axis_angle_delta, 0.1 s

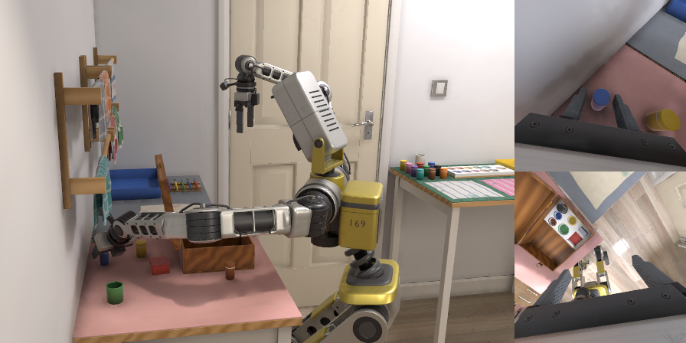R 357 -189 377, 0 0 -100, 0 -100 0, 110. L 670 230 42, 64 -42 -64, -56 -83 -1, 48. Base. Camera -196 1631 716, 26 -93 -25, -96 -27 2

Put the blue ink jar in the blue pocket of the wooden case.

left position: 0.0 0.0 0.0; gripper: 4.4
base: 0.0 0.0 0.0
